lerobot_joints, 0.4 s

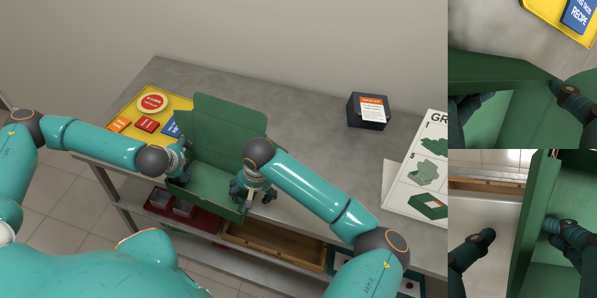R joints 68 41 -56 106 68 -97 -26, 435 -93 890, 8 2 -100, -15 99 0, 56, tips 0 -40 145, 12 28 144, -12 39 147. L joints 74 52 -73 126 38 -88 -77, 472 123 924, 62 2 -78, 77 20 61, 63, tips 0 40 145, 12 -41 147, -12 -39 146. Torso joints 484. Base. Camera 25 -158 1633, 58 21 -79, 34 -94 0
{"right_j1.pos": 67.7, "right_j2.pos": 40.7, "right_j3.pos": -56.3, "right_j4.pos": 105.9, "right_j5.pos": 68.4, "right_j6.pos": -96.9, "right_j7.pos": -26.5, "right_grip.pos": 45, "right_thumb_x.pos": 0.0, "right_thumb_y.pos": -39.8, "right_thumb_z.pos": 145.5, "right_index_x.pos": 11.5, "right_index_y.pos": 28.1, "right_index_z.pos": 144.2, "right_middle_x.pos": -11.5, "right_middle_y.pos": 38.8, "right_middle_z.pos": 147.0, "left_j1.pos": 73.5, "left_j2.pos": 52.2, "left_j3.pos": -73.0, "left_j4.pos": 126.1, "left_j5.pos": 37.5, "left_j6.pos": -87.8, "left_j7.pos": -77.2, "left_grip.pos": 50, "left_thumb_x.pos": 0.0, "left_thumb_y.pos": 39.8, "left_thumb_z.pos": 145.3, "left_index_x.pos": 11.5, "left_index_y.pos": -40.6, "left_index_z.pos": 146.5, "left_middle_x.pos": -11.5, "left_middle_y.pos": -39.0, "left_middle_z.pos": 146.5, "t1.pos": 483.6, "forward.pos": 0.0, "left.pos": 0.0, "turn_left.pos": 0.0}

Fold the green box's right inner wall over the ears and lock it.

{"right_j1.pos": 65.7, "right_j2.pos": 43.2, "right_j3.pos": -55.7, "right_j4.pos": 108.3, "right_j5.pos": 68.1, "right_j6.pos": -97.3, "right_j7.pos": -23.2, "right_grip.pos": 37, "right_thumb_x.pos": 0.0, "right_thumb_y.pos": -40.2, "right_thumb_z.pos": 145.5, "right_index_x.pos": 11.5, "right_index_y.pos": 24.2, "right_index_z.pos": 146.0, "right_middle_x.pos": -11.5, "right_middle_y.pos": 38.7, "right_middle_z.pos": 147.1, "left_j1.pos": 73.6, "left_j2.pos": 52.6, "left_j3.pos": -73.2, "left_j4.pos": 125.8, "left_j5.pos": 37.7, "left_j6.pos": -87.8, "left_j7.pos": -77.8, "left_grip.pos": 47, "left_thumb_x.pos": 0.0, "left_thumb_y.pos": 38.6, "left_thumb_z.pos": 145.6, "left_index_x.pos": 11.5, "left_index_y.pos": -36.2, "left_index_z.pos": 146.6, "left_middle_x.pos": -11.5, "left_middle_y.pos": -39.3, "left_middle_z.pos": 146.5, "t1.pos": 482.8, "forward.pos": 0.0, "left.pos": -0.1, "turn_left.pos": 0.0}
